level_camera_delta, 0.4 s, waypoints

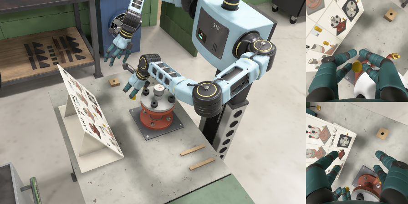R -127 830 1097, -34 93 -15, 57 33 75, 79, tips 19 -48 131, 19 47 131, -19 48 131, -19 -48 131. L -45 879 931, -35 92 19, 48 0 88, 4, tips 18 12 129, 19 -8 128, -19 -18 131, -19 18 131. Base. Camera 1073, 5 71 70, 100 -6 0

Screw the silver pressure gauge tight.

R497531577499521501501t500500500i500501500m500500500r500500500 L533497609501538500499t500500500i500500500m500509497r500491497 B500500500
